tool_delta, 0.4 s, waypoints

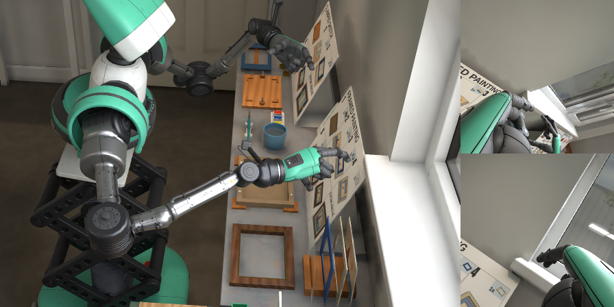R 276 1006 1237, 71 65 26, 65 -75 12, 96, tips 15 -12 123, 23 106 124, 6 106 125, -9 40 66, -21 39 60. L 200 873 1543, -17 -14 -98, -95 -25 20, 72, tips 15 12 123, 16 -105 124, 6 -43 75, -10 -40 66, -21 -39 60. Base. Camera 1316, 3 61 79, 100 -4 0

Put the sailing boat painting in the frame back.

R481417532538481523500t500500500m500500500r500500500l500500500 L500500500500500500501t500500500i500500500m501500500r500500501l500500500 B500500500
